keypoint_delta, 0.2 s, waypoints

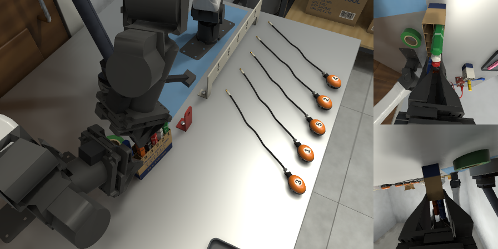R -116 508 277, 57 38 73, -79 -1 62, 34. L -93 456 291, -41 84 -35, 67 1 -74, 13. Camera 571, -2 82 58, 100 2 0

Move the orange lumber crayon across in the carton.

R500500500497500503504500497 L500500500497500503503500497
